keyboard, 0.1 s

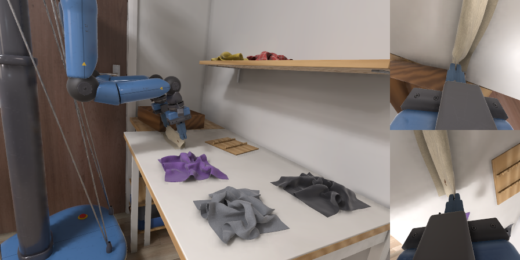R -29 278 948, 27 96 12, 87 -29 40, 2. L -128 284 1164, 26 96 13, -87 29 -41, 3. Base. Camera 336, 2 25 97, 100 -8 0

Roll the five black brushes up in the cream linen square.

R> a5 s3 i1 l2 x2 L> a5 f1 s4 i1 l2 x3
